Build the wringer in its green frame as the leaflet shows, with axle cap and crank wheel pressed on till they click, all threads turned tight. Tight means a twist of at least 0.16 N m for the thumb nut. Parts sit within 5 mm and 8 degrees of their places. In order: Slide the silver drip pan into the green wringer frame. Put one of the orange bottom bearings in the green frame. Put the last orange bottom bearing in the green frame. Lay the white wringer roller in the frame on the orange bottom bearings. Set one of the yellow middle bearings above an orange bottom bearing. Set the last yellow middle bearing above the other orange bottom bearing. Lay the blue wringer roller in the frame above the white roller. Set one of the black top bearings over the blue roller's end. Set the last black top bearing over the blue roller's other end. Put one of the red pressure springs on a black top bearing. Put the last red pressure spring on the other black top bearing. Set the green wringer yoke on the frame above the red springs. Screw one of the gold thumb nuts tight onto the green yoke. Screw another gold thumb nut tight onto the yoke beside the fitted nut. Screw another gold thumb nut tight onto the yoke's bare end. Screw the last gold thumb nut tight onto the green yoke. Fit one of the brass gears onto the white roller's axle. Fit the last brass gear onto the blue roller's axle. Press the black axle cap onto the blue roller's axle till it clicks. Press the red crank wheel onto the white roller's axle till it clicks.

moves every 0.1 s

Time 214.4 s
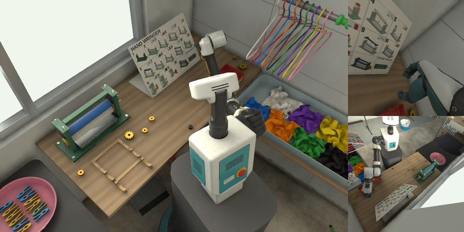C552 R555775586511597520480482596042t515518625i524574625m506575625r490540567l479539560e571792504

R545527529494496496500i500498500r500500499
R545527530495496496500t501511498i500494499m500493498r500500498l500500498
R545527529495496497500t500501500i500501500m500499500r500500499l500499500
R545528528495496498500i500502500r500500501
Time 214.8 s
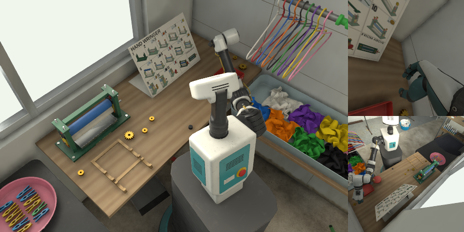C552 R574787599515598512473492596031t516525624i524570625m506570624r490540565l479539559e587788507

R546527527495497499500m500503501r500500501l500500501
R544526525496497499500
R538522520498497499500
R529516515499498499500
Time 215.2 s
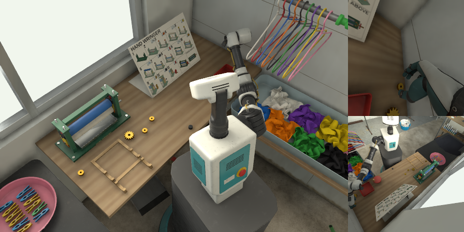C552 R592799609516599506469499595038t515520625i524573625m506573625r490540566l478539560e594781510

R515508507
R505501502
R504500501499500500500
hold
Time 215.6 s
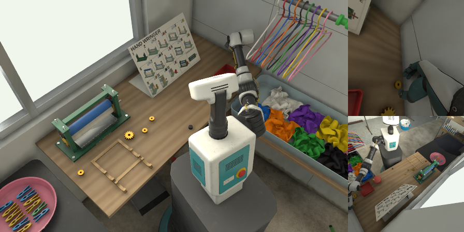C552 R595801611517598507468499595038t515520625i524573625m506573625r490540566l479539558e595779510

Rl499501502
hold
hold
R505507501497500502500l499501503
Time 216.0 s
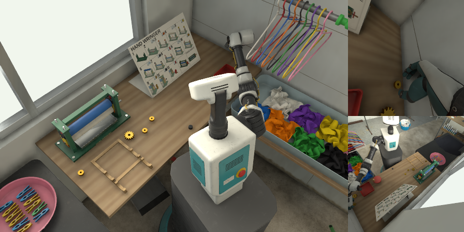C552 R595801611518598508468498595038t515520625i524573625m506573625r490540566l480539558e595780510

R506515502496501503500l498501503
R507522502
R507523502
R507520502l498501503
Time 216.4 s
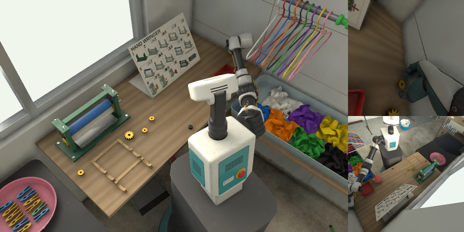C552 R595807612518598508468498595038t515520625i524573625m506573625r490540566l479538559e595782510

R507516502
R507510501l498502503
R507507501
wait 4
Rl498502504
hold
hold
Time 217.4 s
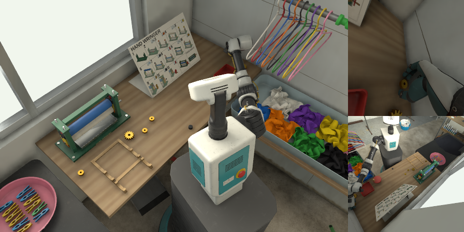C552 R595810612518598509468497595038t515520625i524573625m506573625r490540566l479538560e595783509

R507504501497498501500
R506503500498497498500
R505502499499496496500l498503503
R503500499500496496500
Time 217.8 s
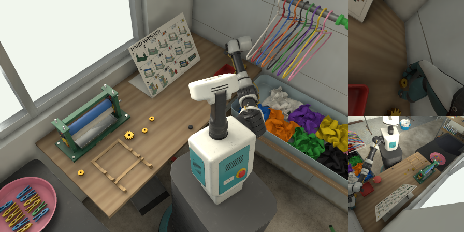C552 R596810611523597512465497594038t515520625i524573625m506573625r490540566l478539560e596785507

R502499499500494498500
R501498500499492500500
R501498500498491501500l498501503
R501498500498490501500
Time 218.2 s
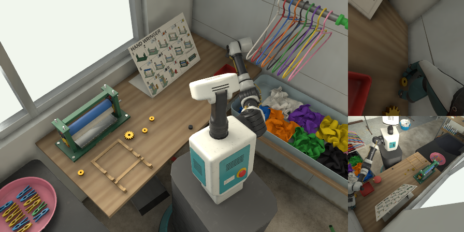C552 R597811611525596516456496590038t515520625i524573625m506573625r490540566l478540560e598787506

R501499500498490501500l497501503
R501499500498490501500
R501499500498490501500l498501502
R500500500498491501500l498500501
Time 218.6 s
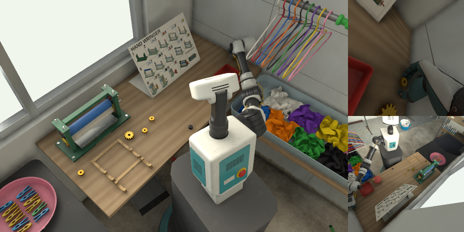C552 R597811612522596519444496583038t515520625i523573625m506573625r490540566l476540562e601785507

R500500500498494500500
Rl499500500
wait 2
Ri501500501
Rl500499500
hold
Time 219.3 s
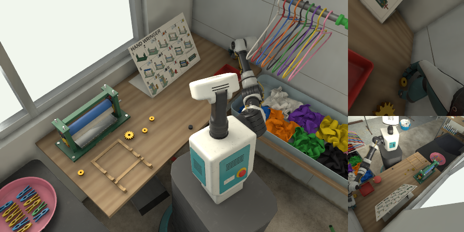C552 R597811612521596520440497580038t515520625i524572626m506573625r490540566l475539561e601783507

R499500498
Ri501501500l501500499
Ri501502500
hold
R499500497
R497501496500500500500
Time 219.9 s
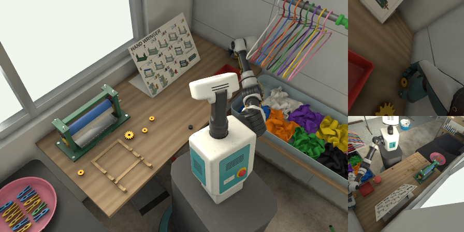C552 R597811612521596519440497580038t515520625i524573625m506573625r490540566l476538560e601783507

R496501495l500499499
hold
Rl501500499
Rl502501500
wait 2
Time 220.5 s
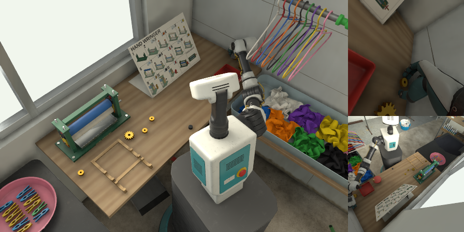C552 R596811611521596520440496580038t515520625i524574625m506573625r490540566l478539560e602784506

hold
hold
Rt500512500i500488500m500488500
hold
Rt500506499i500496499m500498499
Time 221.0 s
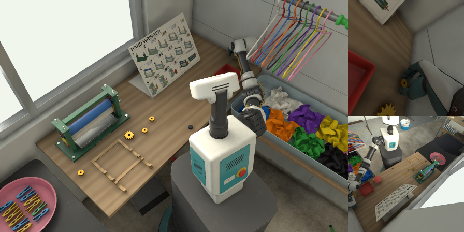C552 R596810611521596520440496580022t515528625i524566626m507565626r490540566l478539560e602784507

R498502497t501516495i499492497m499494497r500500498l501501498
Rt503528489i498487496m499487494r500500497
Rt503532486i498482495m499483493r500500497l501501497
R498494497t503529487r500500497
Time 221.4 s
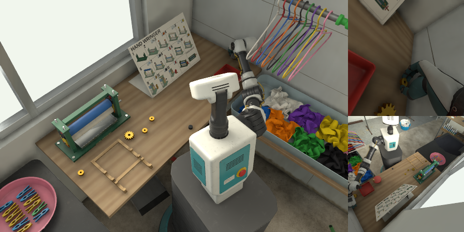C552 R596810611521596520440496580018t516533623i524566625m505565625r490540563l479540557e602784507

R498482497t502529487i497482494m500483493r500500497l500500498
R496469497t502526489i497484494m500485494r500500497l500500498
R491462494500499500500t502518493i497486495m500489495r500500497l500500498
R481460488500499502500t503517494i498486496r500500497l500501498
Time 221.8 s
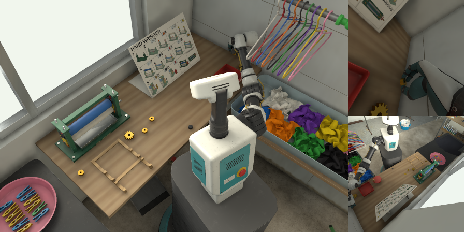C552 R594799610520596519439497579016t513534623i524566625m505564625r490540560l479540554e601782508

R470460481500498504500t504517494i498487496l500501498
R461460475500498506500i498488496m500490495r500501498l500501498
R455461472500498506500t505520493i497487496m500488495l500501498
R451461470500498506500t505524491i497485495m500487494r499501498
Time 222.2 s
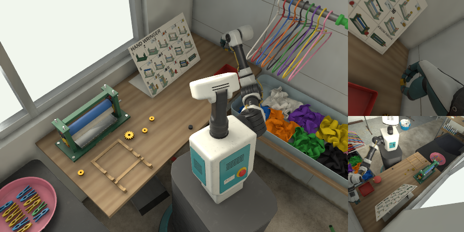C552 R577784600513597520438492578016t514533623i524565625m506563625r490541557l478541552e599783508

R450461469500497507500t505528488i497483494m500485492r499501499
R451462468500497507500
R451463468500497507500t505527488r500502499
R451463467501498507500t505527489m500486493
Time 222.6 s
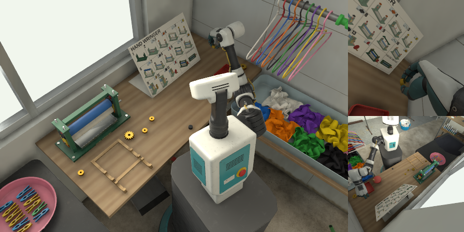C552 R557769588502598521436485575016t514533623i524565625m506563625r490543556l478542551e590784509

R452463467501498508500
R452464466501497508500t505522491i497485495m500487493
R452465466501496508500t505520493i497487496m499488494l500500499
R452464466501496509500t504515495i498489497m499491495
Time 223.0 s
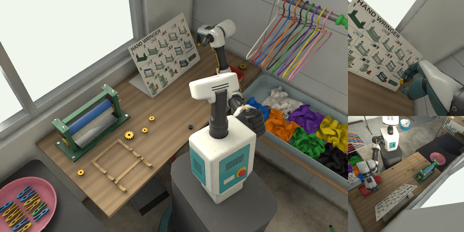C552 R537755574490597523435476572017t515533623i524566625m506563625r490543556l478542551e573783510

R453464467502497509500
R458468470502497508500t503515495i498489497m500492496
R465474474501497507500t502516495
R478482483501498505500t502518493i498488496m500491495
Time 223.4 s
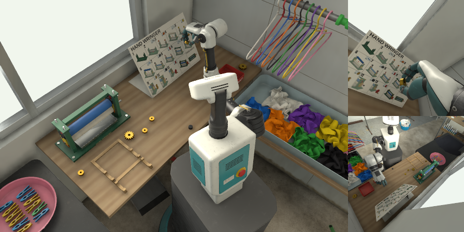C552 R520743563479595524435468569017t515532623i524566625m505563625r490543556l478542550e555779507

R490490491t503520493i498487496m500490495
R497497497500499501500
hold
hold
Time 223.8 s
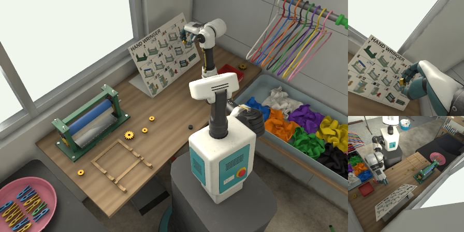C552 R519742562477594524435467568017t515533623i524565625m505563625r490543556l478542550e552778507

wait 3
B500500502
B500501507
B501502514
B501502523
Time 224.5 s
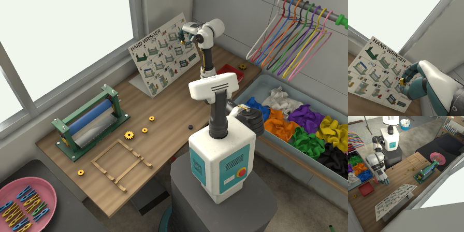C552 R515742561476594524434466567017t515533623i524565625m505563625r490543556l478542550e550778507

B501503531
B501504539
B501504544
B502505552
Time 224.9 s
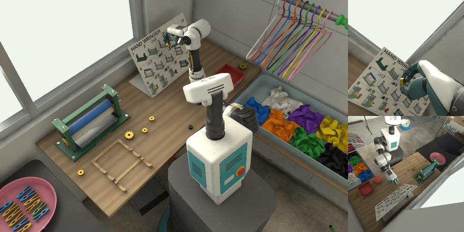C552 R496742556474594521426467559017t515533623i524565625m505563625r490543556l478542550e536778505

Rt502519493i497487496 B502505557
R500498499 B502506564
B502507569
B502507573
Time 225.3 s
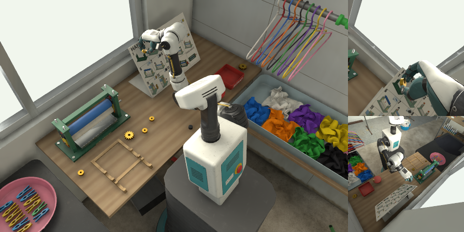C552 R465742542471594516417467544017t515532623i523566625m505563625r490543556l478542550e514778500

B502508577
B503508579
B503508582
B502508584
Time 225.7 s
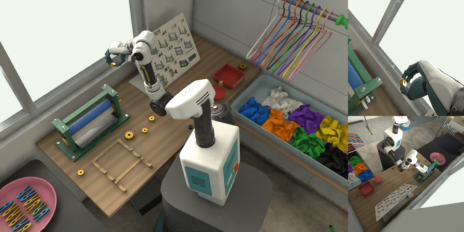C552 R430742516468594508409467523017t515533623i523566625m505563625r490543556l478542550e487778487

B502508583
B503508584
B503508582
B502508582
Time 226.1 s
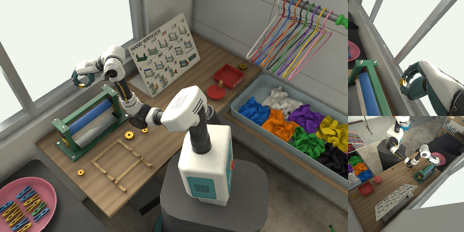C552 R401742481467594500406467500017t515533623i523566625m505563625r490543556l478542550e464778467

B502508578
B502508576
B502507572
B502506567
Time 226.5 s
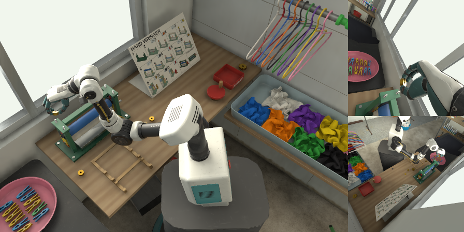C552 R383742443467594493408467478017t515533623i523566625m505563625r490543556l478542550e448778444

B502506562
B502506557
B502505550
B501504542
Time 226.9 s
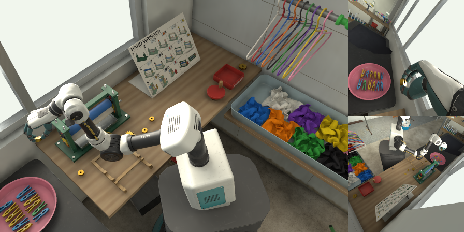C552 R375742413469594487413467463017t515533623i523566625m505563625r490543556l478542550e439778425

B501503536
B501502528
B501502521
B500502513
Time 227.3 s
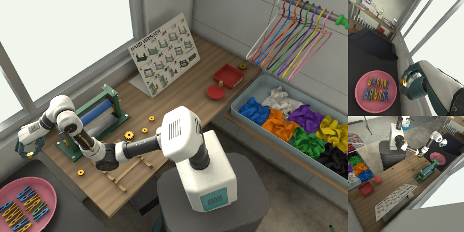C552 R373742397470594484417467455017t515533623i523566625m505563625r490543556l478542550e436778415

hold
hold
hold
hold
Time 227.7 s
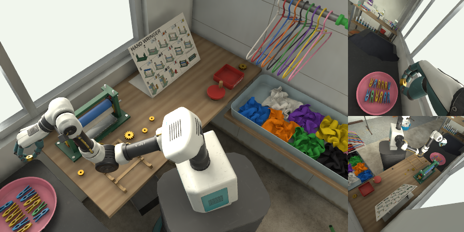C552 R374742395470594484417466455017t515533623i523566625m505563625r490543556l478542550e435778414

Rt502519494i498486496m501490495
hold
hold
hold
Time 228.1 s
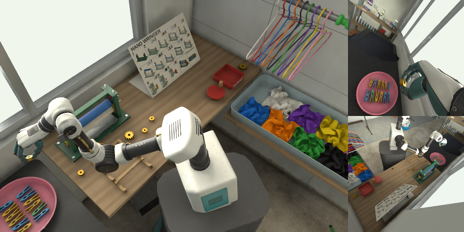C552 R374742395471594484417467455017t513532624i524565625m506563625r490543556l478542550e435778413

R502496500
R502491500t503518494i498489497m500491496e501493502
R503483499e504485502
R503476499500500501500e506478502
